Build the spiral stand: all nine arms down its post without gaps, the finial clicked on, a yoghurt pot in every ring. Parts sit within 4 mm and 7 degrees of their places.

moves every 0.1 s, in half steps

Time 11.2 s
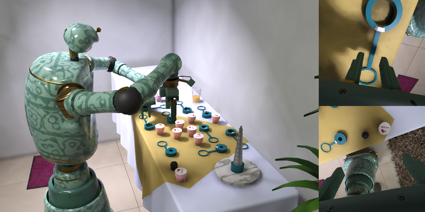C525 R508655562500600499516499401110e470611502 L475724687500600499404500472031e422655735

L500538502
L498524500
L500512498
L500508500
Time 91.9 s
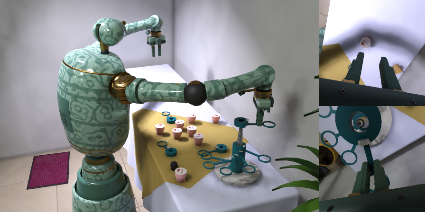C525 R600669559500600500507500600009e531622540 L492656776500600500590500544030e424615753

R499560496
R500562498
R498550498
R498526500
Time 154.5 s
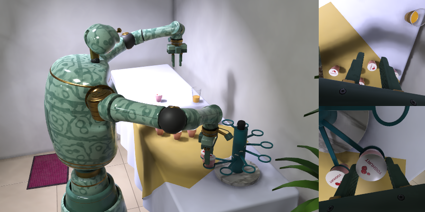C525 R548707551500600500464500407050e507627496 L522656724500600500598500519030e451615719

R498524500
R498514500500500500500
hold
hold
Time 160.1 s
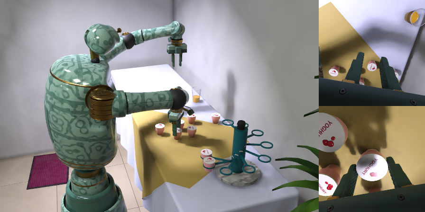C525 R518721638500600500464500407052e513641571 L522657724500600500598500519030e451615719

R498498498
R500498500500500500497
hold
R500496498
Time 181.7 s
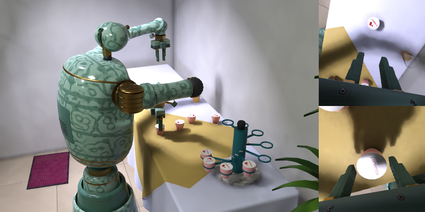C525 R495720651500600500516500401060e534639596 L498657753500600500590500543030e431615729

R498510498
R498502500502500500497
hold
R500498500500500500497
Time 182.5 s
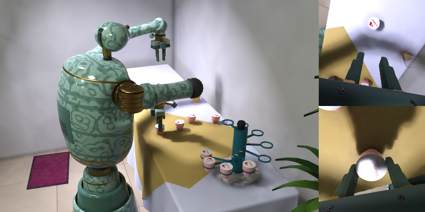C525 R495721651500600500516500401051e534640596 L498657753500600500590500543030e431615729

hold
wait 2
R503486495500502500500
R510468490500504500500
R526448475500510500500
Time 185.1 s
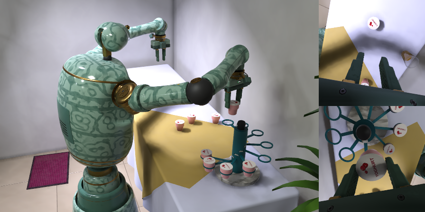C525 R576650567499600501415500447051e531609512 L498656753500600500590500543030e431615729

R590500406498538498500
R584524415498534498500
R573550425498530498500
R558580440498524498500
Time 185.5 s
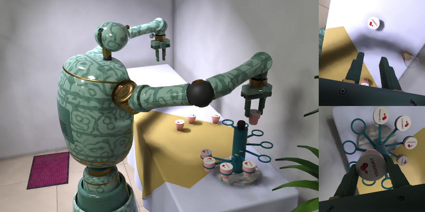C525 R593654549499600501405499470051e532611512 L498656753500600500590500543030e431615729

R546604451498518498500
R537610460500516498500
R531602468500514498500
R522576475500510498500
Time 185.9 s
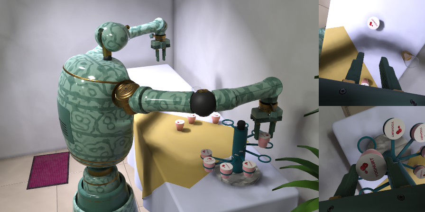C525 R601676540499600501402499482051e535621513 L498656753500600500590500543030e431615729

R513548485
R507524493500502498500
hold
hold
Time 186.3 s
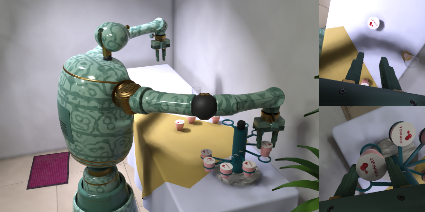C525 R603683538500600500401500484051e535623513 L498656753500600500590500543030e431615729

hold
R500508502
R501520506
R501532506
R501540504
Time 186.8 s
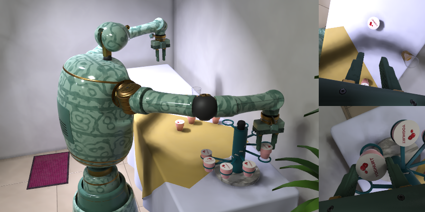C525 R604687539500600500401500484051e536625514 L498657753500600500590500543030e431615729

R500540502
R500534500
R500522500
R498512500
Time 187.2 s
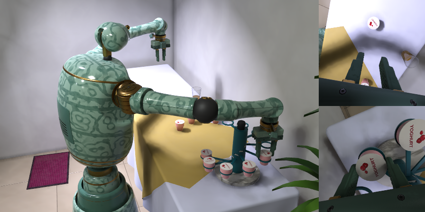C525 R604695540500600500401500484051e537628515 L498657753500600500590500543030e431615729

R498504500
hold
R498500500498500500500
hold
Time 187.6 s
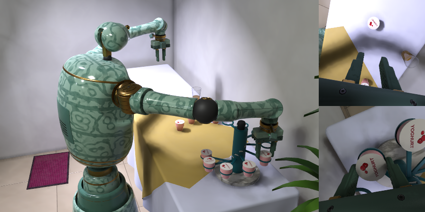C525 R604695540500600500401500484051e537628515 L498656753500600500590500543030e431615729

hold
R500500500500500500516
hold
hold
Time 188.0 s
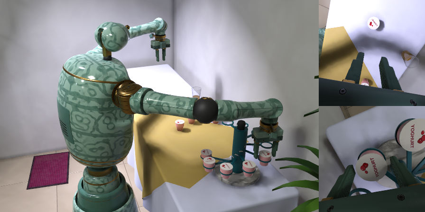C525 R604695540500600499401500484067e537628515 L498657753500600500590500543030e431615729

R498500498
R498496498
R498484500
R498466502
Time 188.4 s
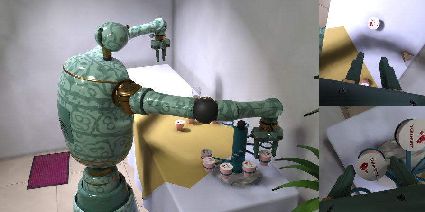C525 R604694540500600499401500484067e537628515 L498656753500600500590500543030e431615729

R493438507
R488414514
R481392528
R471386540e491446504
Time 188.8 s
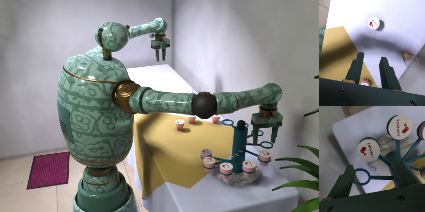C525 R602677543501600500401501484067e535621514 L498656753500600500590500543030e431615729

R463394554
R455410565
R446440580
R438466591
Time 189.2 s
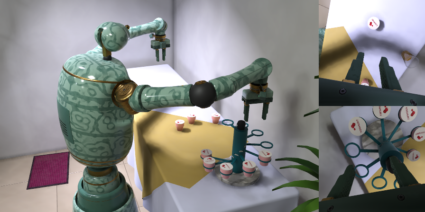C525 R593659557501600500401501484067e534612515 L498657753500600500590500543030e431615729

R433496598
R430520603
R428540605
R428552605
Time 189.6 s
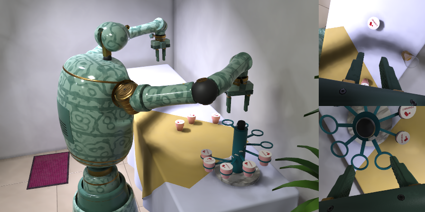C525 R579661578501600499401501484067e537612520 L498656753500600500590500543030e431615729

R430556603
R430558603
R430560603
R432560603
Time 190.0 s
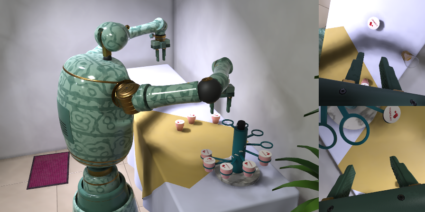C525 R564673600501600499401500484067e542616532 L498656753500600500590500543030e431615729

R432558603
R430558603
R430558601
R430560601
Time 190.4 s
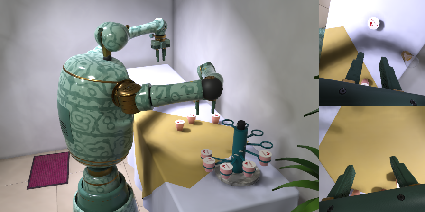C525 R550685622501600499401500484067e546622551 L498656753500600500590500543030e431615729

R430560601
R430558603
R428558605
R432558603
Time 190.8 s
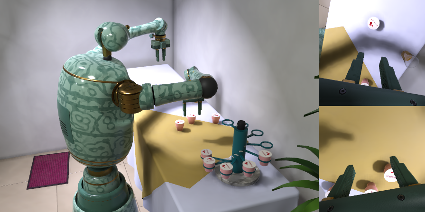C525 R536697643500600498401500484067e544630573 L498657753500600500590500543030e431615729

R436554594
R444546580
R458534557
R473522538
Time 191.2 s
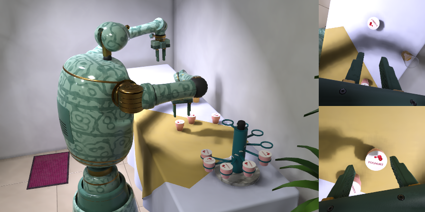C525 R525707660500600498401500484067e537637591 L498657753500600500590500543030e431615729

R487512519
hold
hold
hold
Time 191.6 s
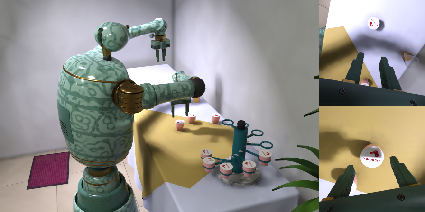C525 R524709662500600499401500484067e536638593 L498656753500600500590500543030e431615729

R498514502
R496532503502500500500
R496548503
R498554502502500502497
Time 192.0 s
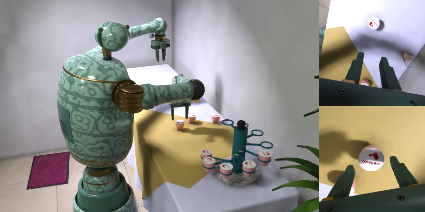C525 R523715663500600500401500484067e535642594 L498657753500600500590500543030e431615729

R500544500
R500526498502500500497
hold
R500500500500500500497
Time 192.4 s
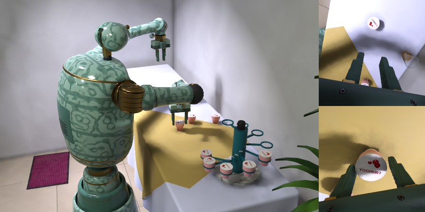C525 R524721663500600501401500484060e534646594 L498657753500600500590500543030e431615729

hold
R500498500500500500497
hold
R498498498500500500497
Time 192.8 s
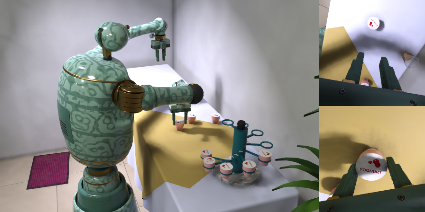C525 R524721663500600501401500484054e534646594 L498657753500600500590500543030e431615729

hold
R500500500500500500497
hold
hold
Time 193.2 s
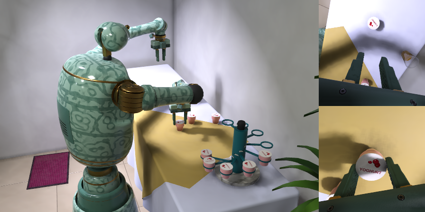C525 R524721663500600501401500484051e534646594 L498657753500600500590500543030e431615729

hold
hold
R501484496
R508468488
R525446469
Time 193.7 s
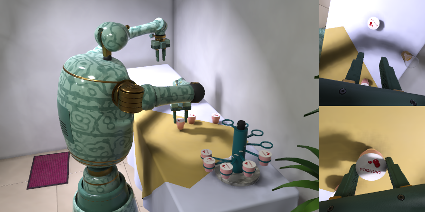C525 R525717661500600501401500484051e535644593 L498657753500600500590500543030e431615729

R539432450
R556426432
R566428420
R571428413
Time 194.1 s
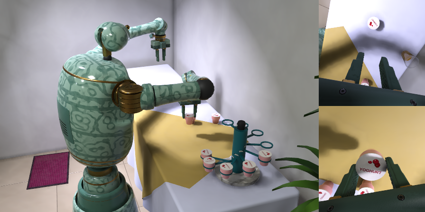C525 R537702646500600501401500484051e543633578 L498657753500600500590500543030e431615729

R573426411
R575428410
R573428411
R573428411
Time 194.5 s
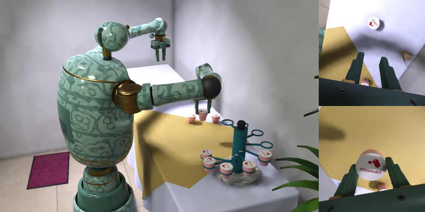C525 R553686628500600501401500484051e546623558 L498657753500600500590500543030e431615729

R575428410
R573428411
R575426410
R575432410
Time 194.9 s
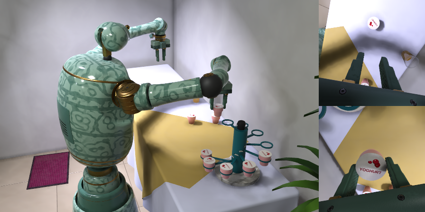C525 R568671609500600501401500484051e544615542 L498657753500600500590500543030e431615729

R577440410
R578458406
R581476401
R585498398
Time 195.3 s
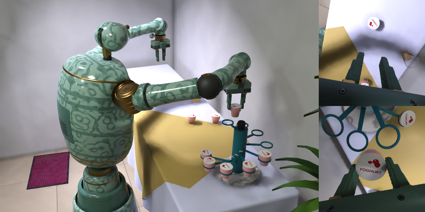C525 R584664589499600502401500484051e541612532 L498657753500600500590500543030e431615729

R586514398
R583528401
R583538401
R576544408
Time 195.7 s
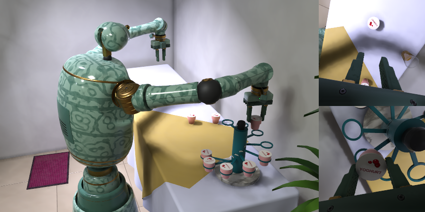C525 R602671568499600501401499484051e541616529 L498656753500600500590500543030e431615729

R564546421
R546540442
R528530466
R513516485
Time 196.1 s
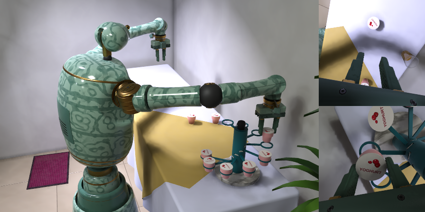C525 R610678558499600501401499484051e543621531 L498656753500600500590500543030e431615729

hold
hold
hold
R498508500
R499518504500500498500
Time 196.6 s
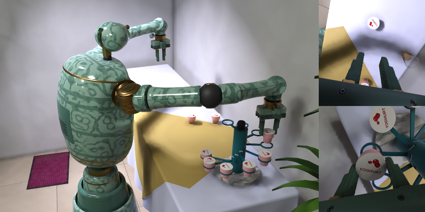C525 R611679558500600501401500484051e543622532 L498656753500600500590500543030e431615729

R501530504
R500538502
R498538502498500500500
R498532502
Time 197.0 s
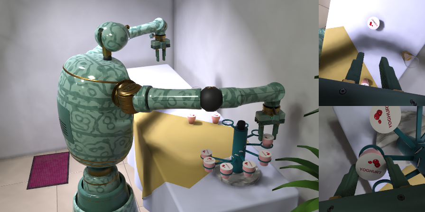C525 R611687558500600500401500484051e544625532 L498657753500600500590500543030e431615729

R498522500500500498500
R500512500
R500504500
hold
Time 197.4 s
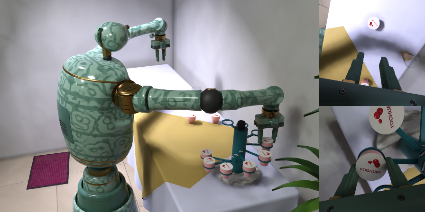C525 R611690559501600500401501484051e544627532 L498656753500600500590500543030e431615729

hold
R500502498500500500515
hold
hold
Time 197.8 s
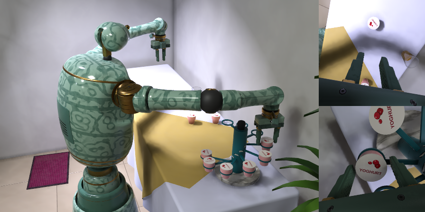C525 R611690559501600500401501484066e544627532 L498657753500600500590500543030e431615729

R498498500
R498490500
R500474500
R500458500
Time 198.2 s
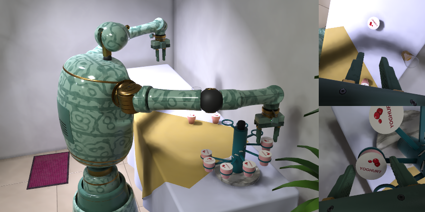C525 R611688559501600500401501484066e544626532 L498657753500600500590500543030e431615729

R498442500
R498440498
R498450498
R498468500
